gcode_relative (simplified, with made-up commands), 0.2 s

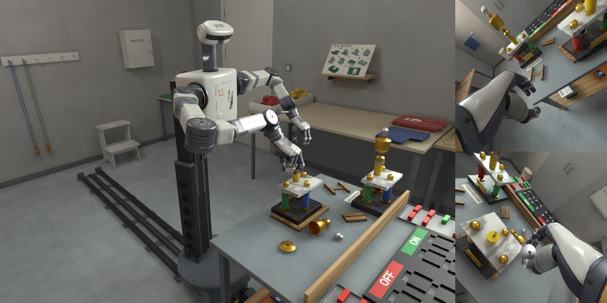R 507 -122 248, 0 -1 -100, 100 7 0, 31, tips 15 23 124, 24 68 125, 6 69 125, -10 43 56, -22 42 51. L 402 300 202, 0 0 -100, -97 26 0, 35, tips 15 -22 124, 24 -72 125, 6 -72 126, -10 -40 66, -21 -39 60. Base. Camera 870 -1145 775, -50 78 -38, 85 53 -3

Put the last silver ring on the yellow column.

T1 G91 G1 X-3.1 Y49.2 Z11.0 A0.0 B0.1 C2.1 S16.3
T2 G91 G1 X0.0 Y0.0 Z0.0 A0.0 B0.0 C0.0 S35.1
